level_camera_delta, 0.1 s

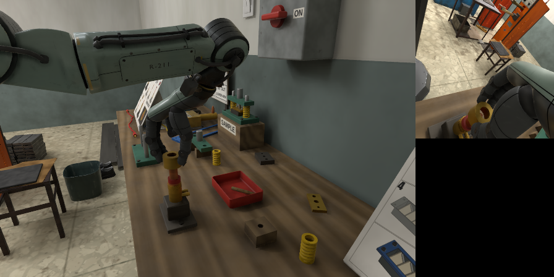R -88 231 510, 0 100 1, -86 -1 51, 33, tips 19 29 149, 31 80 150, 9 81 150, -14 52 68. Camera 396, -1 35 94, 100 3 0

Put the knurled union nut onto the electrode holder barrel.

R500508500500488499485t502518496i499491498m500492497r500500500
